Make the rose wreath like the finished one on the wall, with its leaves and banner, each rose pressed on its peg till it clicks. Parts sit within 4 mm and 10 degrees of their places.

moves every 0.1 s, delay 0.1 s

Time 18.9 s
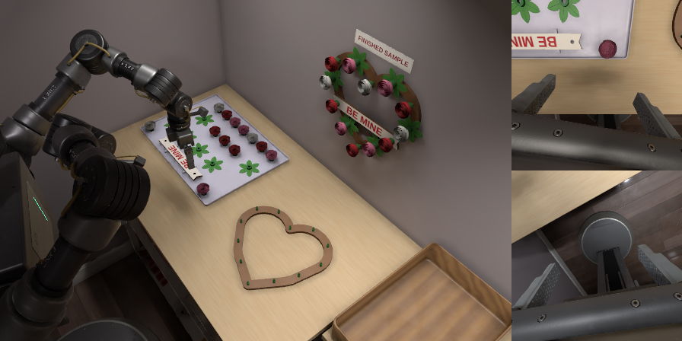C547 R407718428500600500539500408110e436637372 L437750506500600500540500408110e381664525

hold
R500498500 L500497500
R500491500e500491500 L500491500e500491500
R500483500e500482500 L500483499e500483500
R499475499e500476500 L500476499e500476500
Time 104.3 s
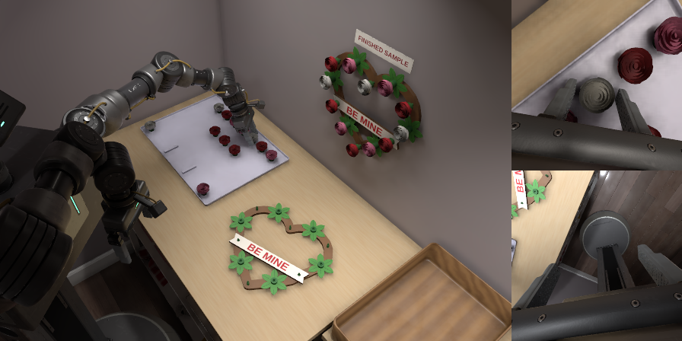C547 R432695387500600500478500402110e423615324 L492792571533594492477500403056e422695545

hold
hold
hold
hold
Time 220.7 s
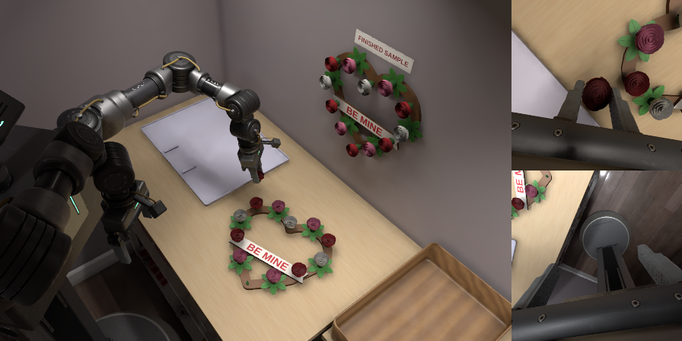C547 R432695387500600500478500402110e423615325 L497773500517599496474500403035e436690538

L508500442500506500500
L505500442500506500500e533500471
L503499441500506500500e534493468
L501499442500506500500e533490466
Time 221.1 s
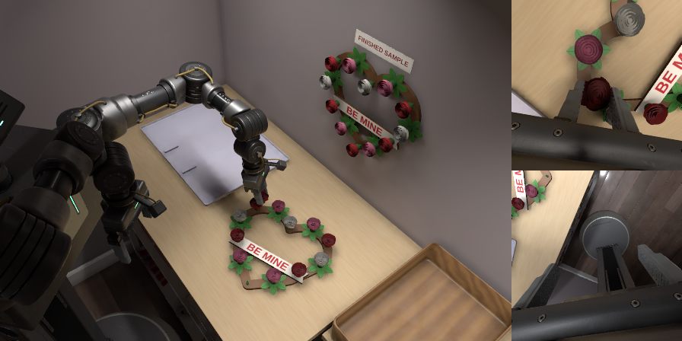C547 R432695387500600500478500402110e423615325 L500773476516598494466500406035e450693527

L498500442500506500500e532491463
L496500442500506500500e530493461
L494500443499506500500e527496460
L491500443499506500500e526491457
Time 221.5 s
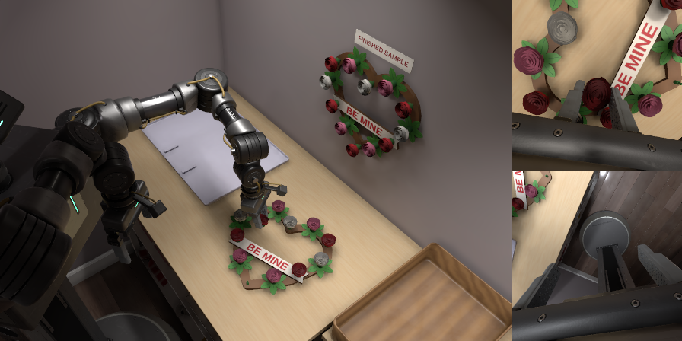C547 R432695387500600500478500402110e423614325 L499773452516599493458500409035e463689512

L489500443500506500500e524493456
L487500443500507500500e522496453
L484501445500507500500
L484504450500506500500
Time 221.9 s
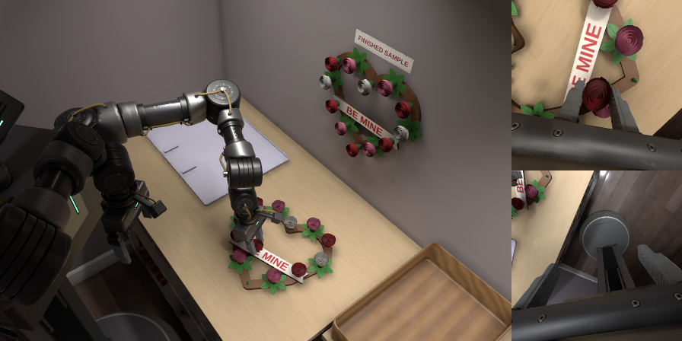C547 R432695387500600500478500402110e423614325 L494774430515599492450500413035e472687494

L485506458499505500500
L489510471
L493511483500502500500
L497508493500501500500
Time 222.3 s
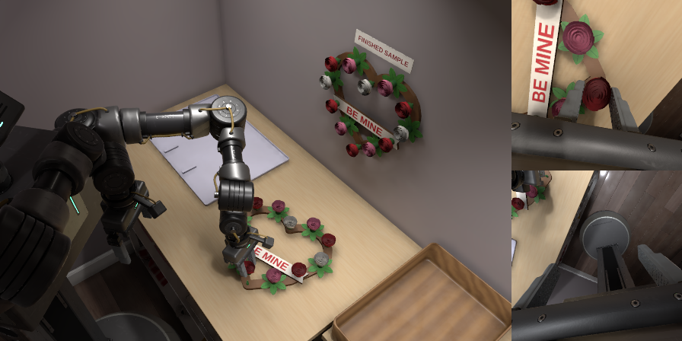C547 R432695387500600500478500402110e423615325 L489777415514598490446500416035e477690479

hold
hold
hold
hold
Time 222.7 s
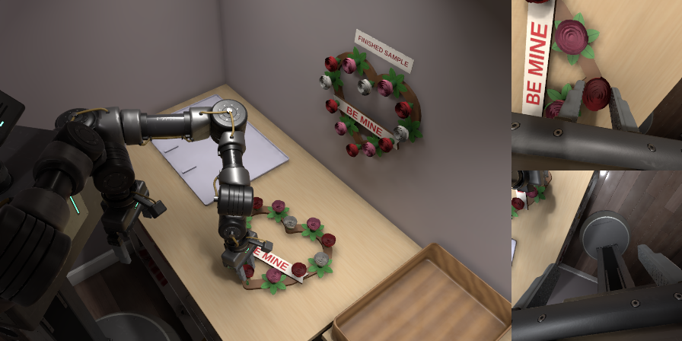C547 R432695387500600500478500402110e423615325 L488778413514598490445500417035e477691477

hold
hold
L499500500
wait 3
L499505500
L499511500
L499515500
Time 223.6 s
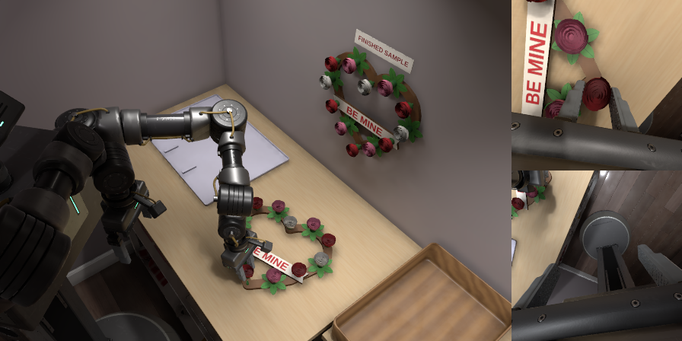C547 R432695387500600500478500402110e423615325 L488779413514598490445500417035e477692477

L500515500
L500514500
L500512500
L500509500
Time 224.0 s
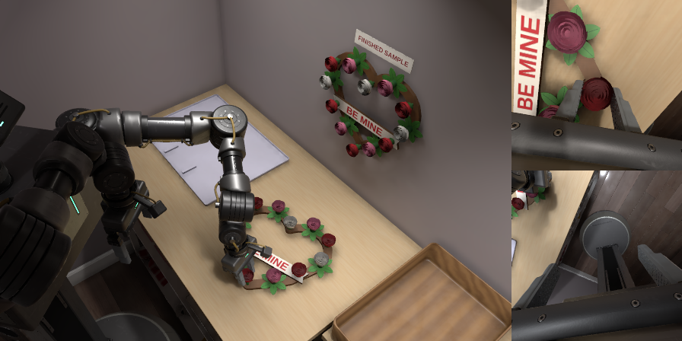C547 R432695387500600500478500402110e423615325 L488785413514599490445500417039e476696477

L499508500500500500495
L499508500
L499508500
L499508500500500500505
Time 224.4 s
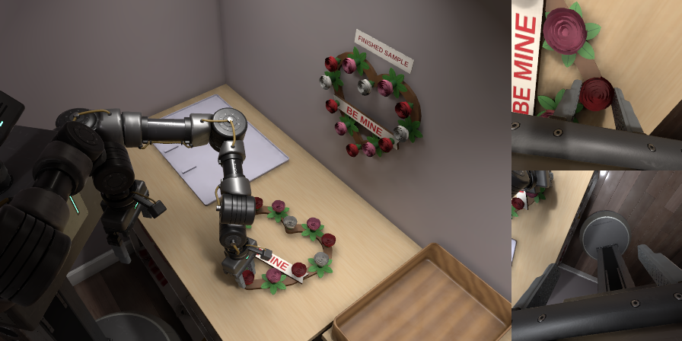C547 R432695387500600500478500402110e423615325 L488787413515598490445500417042e476698477

hold
hold
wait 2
L499504500
L499501500501500502511
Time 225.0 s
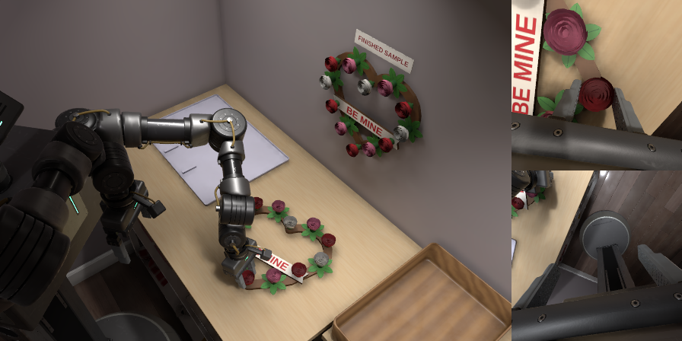C547 R431695387500600500478500402110e423615325 L488788413516598490445500416043e476698477

L499500500
L499500500500500501500
hold
L500497500
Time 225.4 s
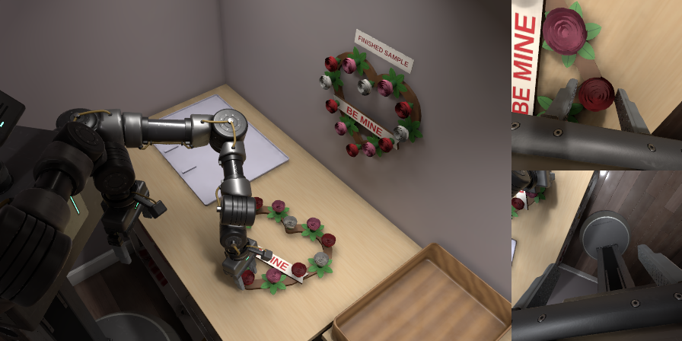C547 R432695387500600500478500402110e423615325 L488788413514599491445500416054e476698476

L500485500e502486500
L500470500
L499456503500502500500e503461505
L498449508501503501500e502453509
